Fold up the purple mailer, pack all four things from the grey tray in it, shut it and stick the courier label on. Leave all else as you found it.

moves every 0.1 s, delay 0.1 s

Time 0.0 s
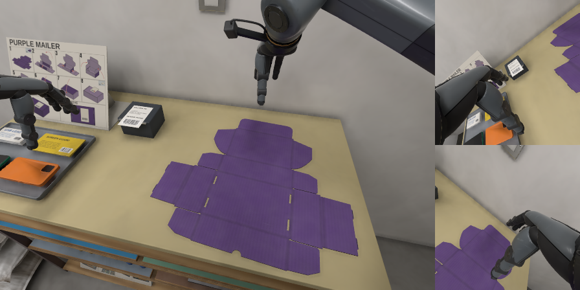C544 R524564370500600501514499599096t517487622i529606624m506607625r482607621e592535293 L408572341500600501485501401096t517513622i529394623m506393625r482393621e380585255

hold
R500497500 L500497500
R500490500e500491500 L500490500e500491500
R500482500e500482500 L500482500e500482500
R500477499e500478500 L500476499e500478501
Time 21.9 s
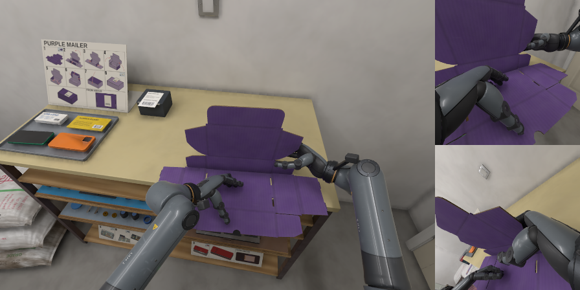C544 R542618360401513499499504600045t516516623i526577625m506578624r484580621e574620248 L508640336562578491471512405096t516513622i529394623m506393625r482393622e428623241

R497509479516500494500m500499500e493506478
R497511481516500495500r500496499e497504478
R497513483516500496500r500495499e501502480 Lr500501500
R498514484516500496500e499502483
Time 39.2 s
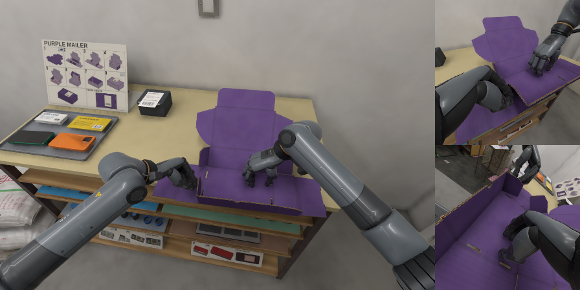C544 R532642355509600496402509516030t516524624i526570625m506570625r485570621e587599275 L480631345553584486471502404000t516460623i524448625m506449624r487448621e396605256

L531502501t500515501i501484501m500485501r499489500
Rm500507503 L524504497t501515500i502484500m500485500r499486500
L516504495500500500500t502512500i501493499m500489500
L508504497t502508500
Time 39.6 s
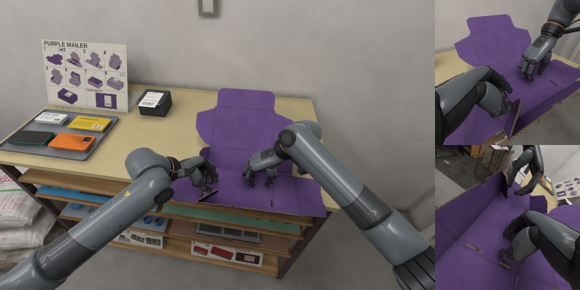C544 R532641355509600496402509516030t516524624i526570625m506570625r485570621e587599275 L493632345551585484470501405026t516475623i526431625m506433625r486434621e404610262

hold
Ri500504500 Lr500499500
hold
hold
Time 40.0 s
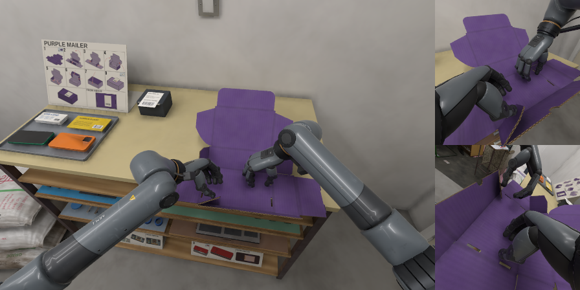C544 R532641355509600497402509516030t516524624i526570625m506570625r485570621e587599275 L495632344551585485470501405033t517480623i526430624m506430624r485430621e404611262

L500496504t500506500i501494500m500494500r499494500
L499491506t500513500i501489500m500489500r499489500
L499487508t500520499i501484500m500484500r499484500
L499484508t500524498i502483500m500483500r499485500
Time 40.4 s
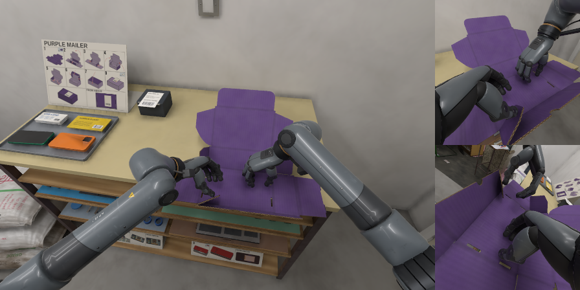C544 R532642355509600497402509515030t516524624i526570625m506570625r485570621e587599275 L494630345551585484470501405043t517484623i526425624m506425625r485424621e404610263

L501482506499500503500t500526497i501484501m500482500r499484500
L502483504499501506500t501522496i501486501m500482500r498483500
L505490498500501508500t500511498i501488500m500485500r499485500
L507498491500501511500t500501500i501491498r499490500
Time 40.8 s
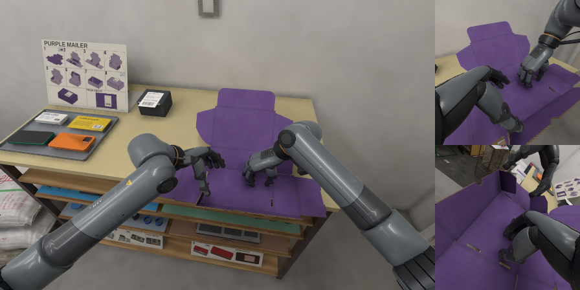C544 R532642355509600497402509516030t516524624i526570625m506570625r485570621e587599275 L494622347547587484469499405095t517514621i528403625m506402625r483404621e404608269

L508501488500501512500t499496502r500495500
L508502488499502512500t499495502
L508503488499502512500m500499500
L508503489500501512500
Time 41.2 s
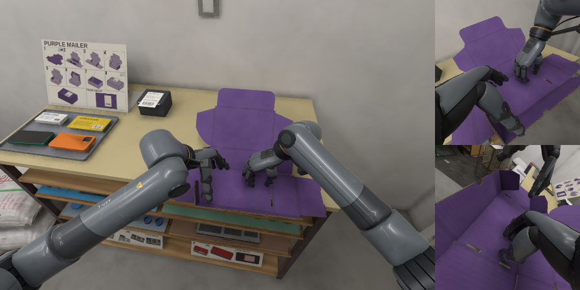C544 R532642355509600497402509516030t516524624i526570625m506570624r485570621e587599275 L497622341531593483468493405096t517515621i529395624m506394625r482393621e406606275

L509502488500501512500
L509503488499502511500
L508505489500502511500
L506508490501501510500
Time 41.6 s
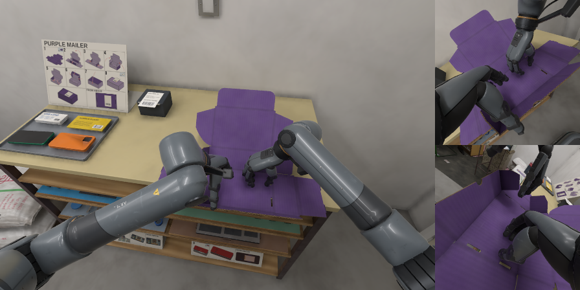C544 R532642355509600497402509515030t516524624i526570625m506570624r485570621e587599275 L500623335514597482468487406096t517513622i529395624m506393625r482393621e410605282

L504514491502500505500
L502519494504500501500
L501518497504500499500
L500517499504500499500
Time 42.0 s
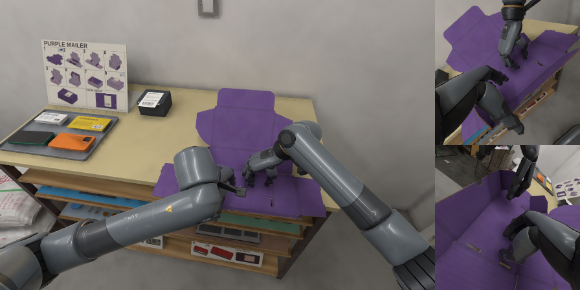C544 R532642355509600497402509515030t516524624i526570625m506570625r485570621e587599275 L501628331505599486469488406096t517513622i529395624m506393625r482393621e411606282

L500520500504500499500
Ri500504501 L501522502503500499500
L501516509499500500500
L502507514495500501500
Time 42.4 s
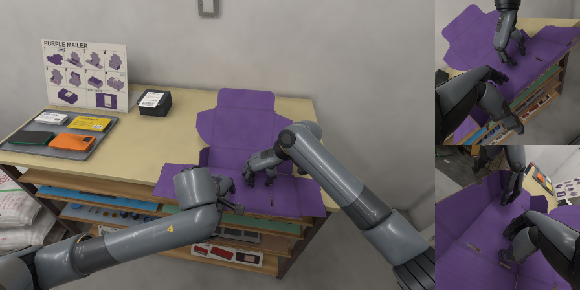C544 R532642355509600497402509516030t516524624i526570625m506570625r485570621e587599275 L501637331506599491469494405096t517513622i529395624m506393625r482393621e410608278

L502501515493500502500
L502499513492501503500
L502498511492501503500
L502497510492501502500
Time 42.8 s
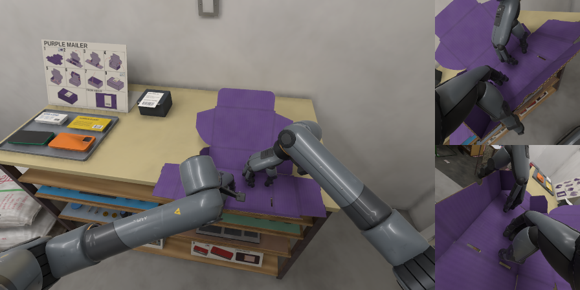C544 R532642355509600497402509516030t516524624i526570625m506570625r485570621e587599275 L502638335503598482469484406096t517513622i529395624m506393625r482393621e413607282

L502498510493500502500
L502501509493501503500
L501504507494501502500
L501506504495500502500t501499500
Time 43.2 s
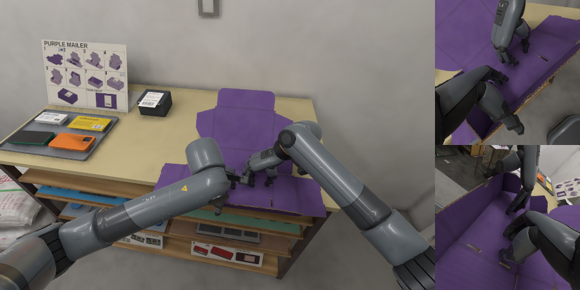C544 R532642355509600497402509516030t516524624i526570625m506570625r485570621e587599275 L502637339499595470468472409096t517514622i529395624m506393625r482393621e418605289

L500509502495500502500
R502511498t500504500i500500501m500501502r500497500 L500509502495501501500
R500502498t500506500i500496501m500496501r500495500 L500510501t500498501
R499491498i499495500m500495500 L500510499497500501500
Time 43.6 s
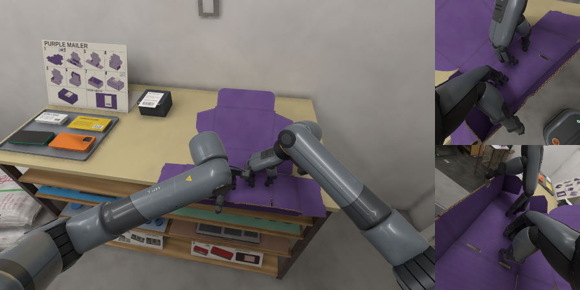C544 R532642355509600497402509516029t516524624i526570625m506570625r485570621e587599276 L503638340498594466468467411096t517514621i529395624m506394624r482393621e419605290

R499477499497504500500t500505500i499492499m500494499r500495500 L499509498
R501468500497508502500t500505500i499492499m500493499r500495500 Lm500496500
R505470500496512504500t500505500r500495500 Lt500495502
R508476499494515506500t500505500i500495500m500495500r500495500 Lt500494502m500496501
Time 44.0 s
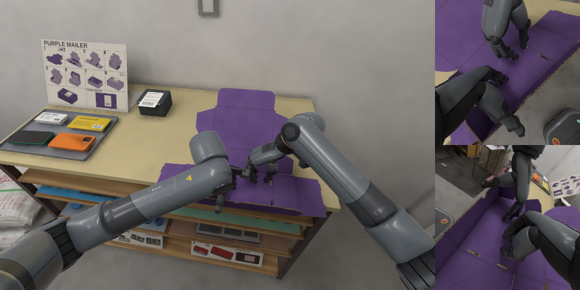C544 R532633353508599493403509521015t516531624i525562625m506564625r486563621e589598276 L503637339498594466468467411096t517516621i529395624m506395624r482393621e419605290

R510479499494516506500t500505500i500495500m500495500r500495500 Lm500496501
R510479500494516506500t500505500i500495500m500495500r500495500 Lt500494502m500495501
R510479500494516506500t500505500i499495500m500495500r500495500
R511481499494516506500t500505500i500495500m500495500r500495500 Lt500495502m500494500
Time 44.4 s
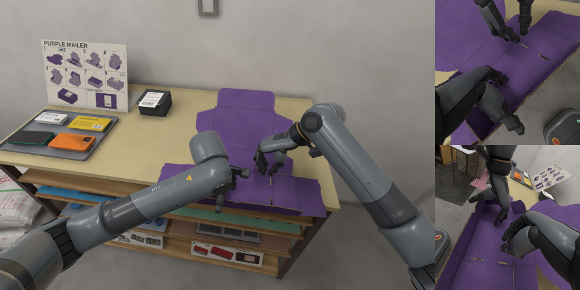C544 R535622352496599484410504543003t517537624i524556625m506557625r487557621e592598273 L503637339498594466469467411096t517513622i529395624m506395625r482393621e419605290

R514486501494517506500t500502500i500499500m500499500r500496500
R518492503494517505500t501510497i499494498m500497499
R522498505494516504500t503522491i499487495m500494497 Lm500494499
R526503506494516504500t505532484i498480491m500490495
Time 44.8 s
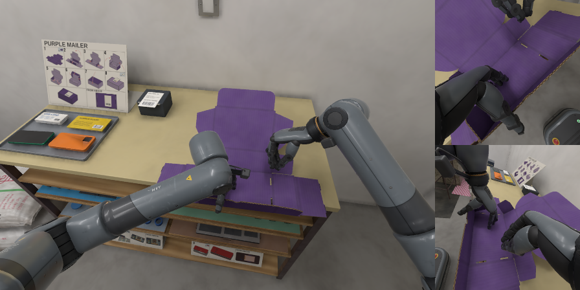C544 R541615352483596479424501565000t516541624i524553625m506554624r487552621e595599269 L503637339498594466469467411096t517513622i529395624m506394625r482393621e419605290

R528505507495517504500t504525488i499484493m500493497 Lm500493499
R527507507495517504500t503514494i499490496m500496499
R527507506494516504500t502505498i500495498m500498500
R527506507494516504500t501499499i500499499m500501500 Lm500493500
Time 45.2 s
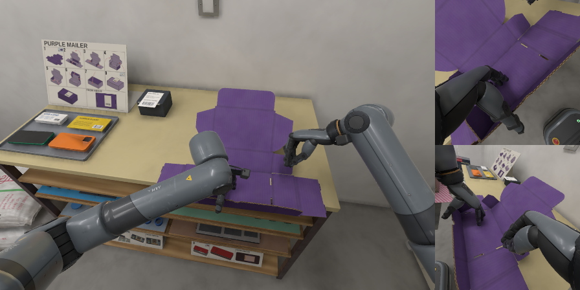C544 R553616354470592476445503583000t515545623i524552625m506552625r487552621e599600262 L502637339498594466469467411096t517512622i529395624m506394624r482393621e419605290

R525506509495517505500t501499499m500501500 Lt500497501m500492500
R521508512496517505500t500501499
R514510518499516506500i500498500m500499500 Lm500492499
R508512523501516507500 Lt500497501
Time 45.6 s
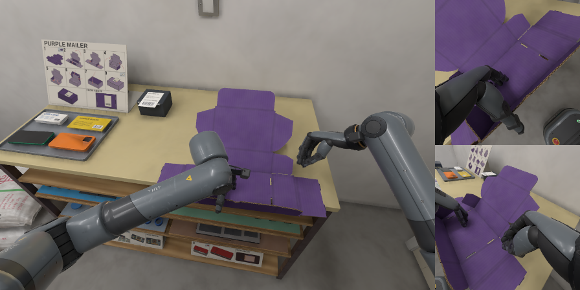C544 R562618357458588479465506593000t516542622i524553625m506553624r487552621e599601260 L502637339498594466469467411096t517513622i529395624m506394625r482393621e419605290

R504513527502516507500 Lm500492499
R501513529503516507500 Lm500491499
R499513529504516507500i500498499
R499513529504516507500t501503499
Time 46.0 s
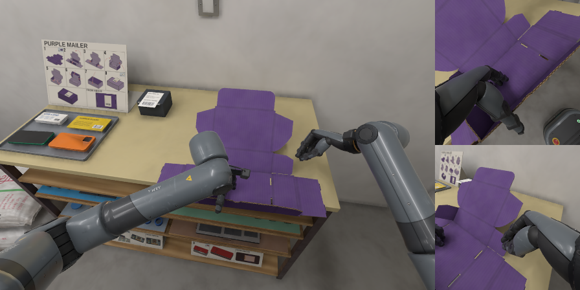C544 R564623368445583493488501599000t515542623i524552625m506552625r487552621e595605260 L503637339498594466469467411096t517513622i529395624m506394625r482393621e419605290

R499513527504515507500 Lm500491498
R499511524504514506500
R500510520503511504500 Lm500490498
R499508515502508503500
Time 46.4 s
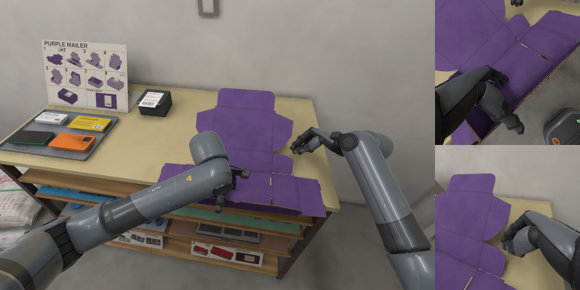C544 R563627379437577511511495599000t516542622i524552625m506552625r487552621e588608262 L503637339498594466469467411096t517513622i529395624m506394625r482393621e419605290

R499504509501505502500
R500503504
hold
hold
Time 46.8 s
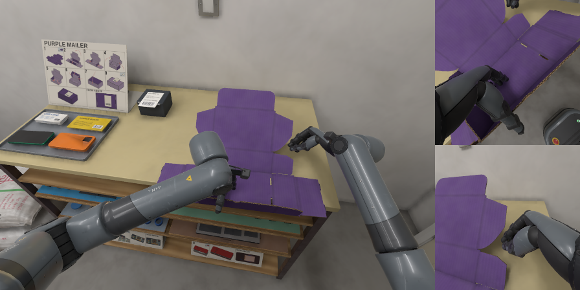C544 R563629383436574517519494598000t516542622i524552625m506552625r487552621e586610262 L503637339498594466469467411096t517513622i529395624m506394624r482393621e419605290

Lm500490499
hold
R501502503
R501503504
Lm500489498
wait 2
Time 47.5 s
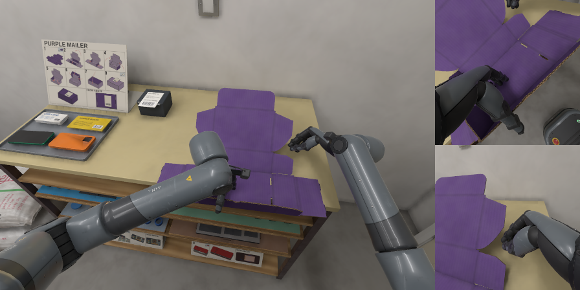C544 R563629384436575517519494598000t516542622i524552625m506552625r487552621e585609263 L503637339498594466469467411096t517512622i529395624m506394625r482393621e419605290

R496510500
R492518496
R492519486
R493512477
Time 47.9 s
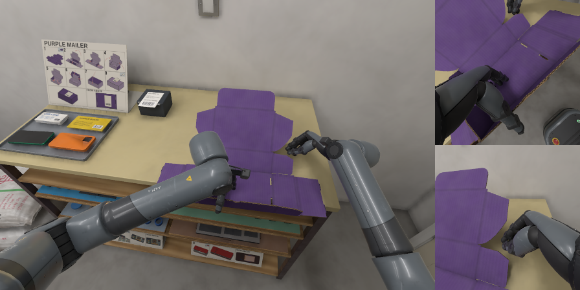C544 R561634382436575517519494598000t516542622i524552625m506552625r487552621e584611261 L503637339498594466469467411096t517512622i529395624m506394625r482393621e419605290

R490499473 Lm500488498
R483491472499499500500t501511495i499491496m500495497
R473491474t504522489i499483493m500491496
R467494479t505526486i499482491m500491495
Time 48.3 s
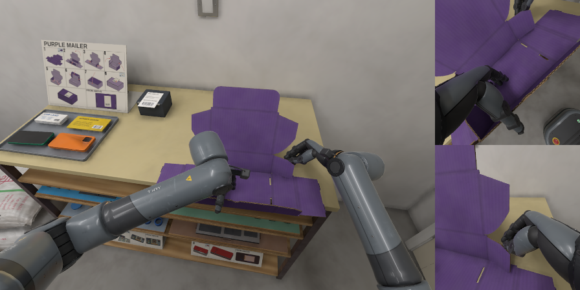C544 R554630368436575517519493598000t515545621i524552625m506552624r487552621e583616248 L502637339497594466469467411096t517512622i529395624m506393625r482393621e419605290

R467498487501504500500t503518491i499488495m500494497 Lm500488498
R468502495503508499500t503515493i499489495r500496500
R470505502504510498500t504516493r500499500
R476507508505512498500t504517493i499488495e470509493 Lt501498500m500488498
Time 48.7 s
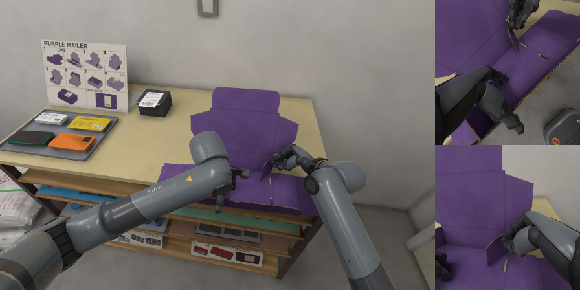C544 R542630364439575525526490596000t515546621i524552624m506552625r487550621e576620243 L502637339497594466469467411096t517512622i529395624m506393624r482393621e419605290

R482510510505512498500t504518492i499487494r500502500e478506495
R487510510504510498500t505520491i499486494m500493496e484503497
R491509509503508498500t505520490i499485493e487502499 Lt500501500
R494506507502505498500t504518492i499487495m500493497e492501500 Lt499502500
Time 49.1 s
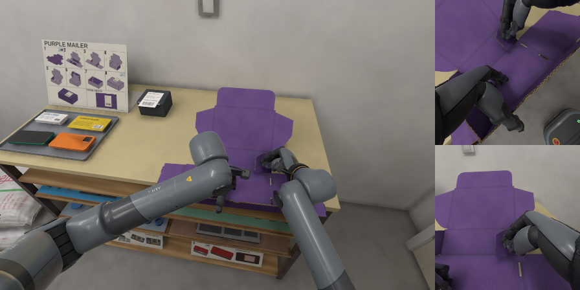C544 R536633368446575540541482589000t515547621i524552625m506553625r487551621e566623240 L502638339498594467469468411096t518510622i529395624m506393625r482393621e419605290

R497495504t503510496i499491497m500496498e506499503 Lt499502500
R501482501500499501500t502502499i500496499m500498499e514497505 Lt499501500
R505471499499497501500t501498500i500499500m500499500e517496507
R507466494498495501500t501498500m500499500e520494507
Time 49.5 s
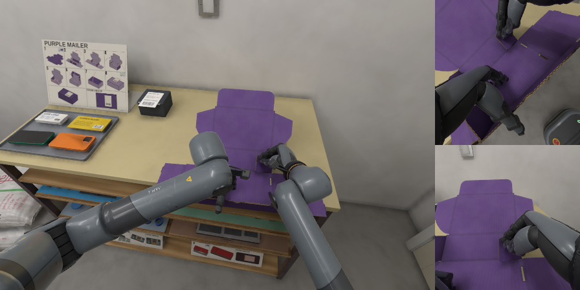C544 R535628368448574542543481588000t515545622i524552625m506553625r487552621e567623241 L503637339498594467469468411096t517514621i529395624m506393625r482393621e419605290

R514473481498492501500m500499500
R522486468498488502500m500500499 Lt500497501
R526496459498486502500 Lm500487498
R528501455498485502500
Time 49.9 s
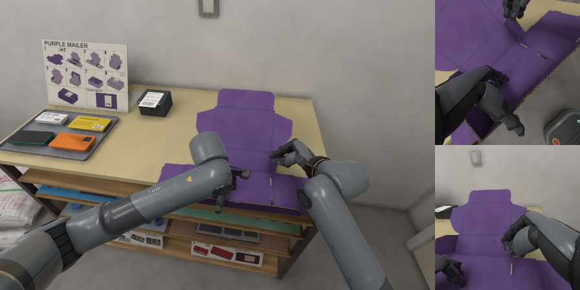C544 R542617357441574532530483594000t515543622i524552625m506553625r487552621e580620238 L503637339498594467469468411096t517515621i529395624m506393625r482393621e419605290

R527503455498485502500 Lt500497501
R525505455499487503500m500499500 Lt500497501
R518510455502491506500 Lt500497501
R510515455504496509500 Lt500496501
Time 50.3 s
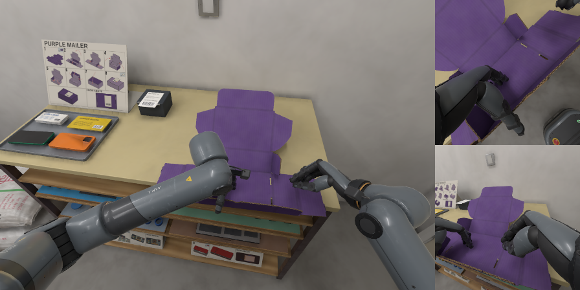C544 R553619335433572519512485598000t515543622i524552625m506553624r487552621e596611219 L502637339498594467469467411096t517514621i529395624m506393625r482393621e419605290

R501520458505502512500
R495524464506506513500
R495532476505506510500m500499500 Lt500495502m500488497
R498536490503504506500 L500511501
